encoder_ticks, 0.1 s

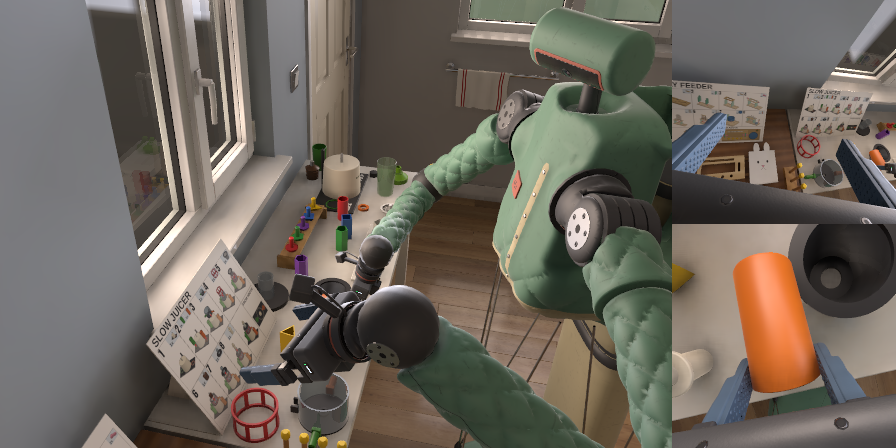R joints 19 44 -55 131 -155 98 82, 503 -166 91, 26 -8 -96, -32 -95 0, 58. L joints 10 74 22 115 -79 72 -6, 661 549 655, 66 -49 -57, -54 -83 10, 110. Torso joints 860. Base. Camera 614 1144 1230, -4 -83 -55, -100 4 1
2264,2550,1421,3543,279,3167,2985,58,2165,2893,2302,3352,1146,2862,1983,110,860,0,0,2048

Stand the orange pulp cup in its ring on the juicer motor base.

2300,2549,1423,3535,371,3197,3055,52,2165,2893,2302,3352,1146,2862,1983,110,860,0,0,2048
